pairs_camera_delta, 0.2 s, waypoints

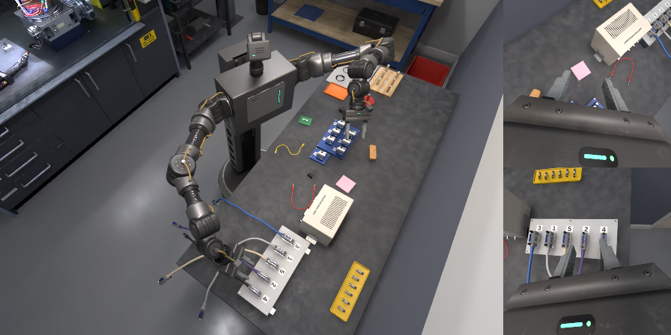R -13 391 1091, 62 58 53, -34 81 -48, 44. L 470 -143 1304, 4 95 32, -100 4 0, 60. Base. Camera 1332, -2 -52 -85

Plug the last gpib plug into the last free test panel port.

done
